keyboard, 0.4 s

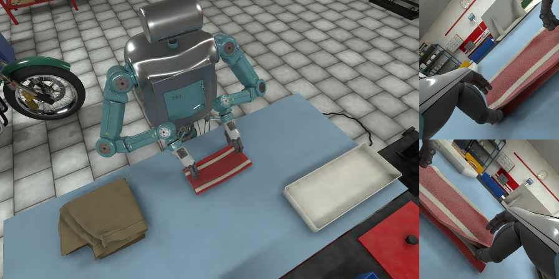R -104 922 495, 14 97 -20, 57 -24 -79, 53, tips 15 13 124, 21 80 125, 4 80 126. L 96 920 628, 12 97 -21, -47 25 85, 53, tips 15 -13 124, 21 -82 125, 4 -80 125. Base. Camera 956, -2 81 59, 100 2 0

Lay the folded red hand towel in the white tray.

R> a2 r1 w4 i1 j1 x1 thumb 0 1 0 L> a3 r1 w4 i1 j1 x1 index 0 1 0
